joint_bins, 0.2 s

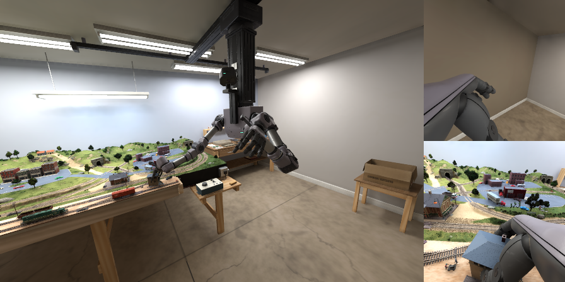R joints 48 2 28 -46 -74 139, 667 -433 64, 45 -22 -87, -46 -89 0, 49, tips 15 15 124, 23 79 125, 5 79 125, -14 79 122, -35 82 109. L joints 23 40 125 11 -82 81, 568 432 427, 73 -22 -65, -51 -81 -30, 96, tips 15 12 123, 26 -105 124, 5 -106 125, -16 -106 122, -40 -102 103. Torso joints 784. Base. Camera 968 769 566, -62 -76 -19, -77 64 -6

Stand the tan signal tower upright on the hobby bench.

128 128 128 128 128 128 106 128 130 128 128 125 128 128 125 128 128 125 128 128 126 128 128 128 128 128 128 128 255 128 128 128 128 128 128 128 128 128 128 128 128 128 128 128 128 128 128 128
